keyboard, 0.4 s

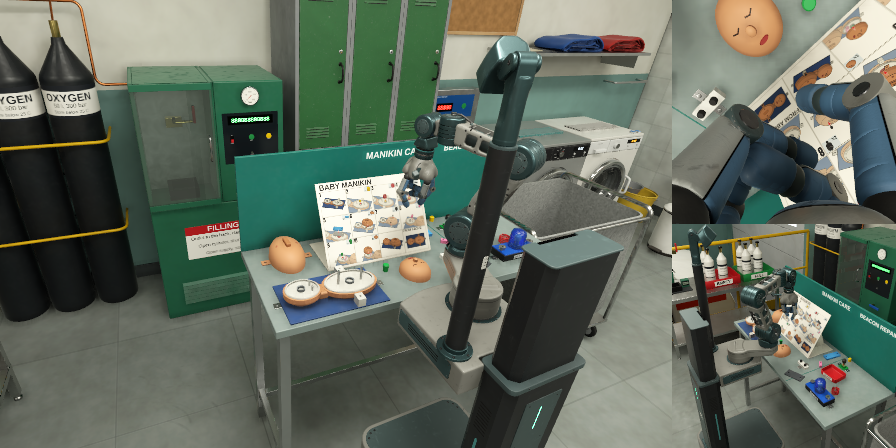R 284 586 1269, -4 100 5, -41 -6 91, 0, tips 0 21 129, 26 0 157, 0 -19 96, -26 0 157. Base. Camera 836, 2 47 88, 100 -5 0

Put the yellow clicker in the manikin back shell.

> d75 f31 w70 i9 e2 j2
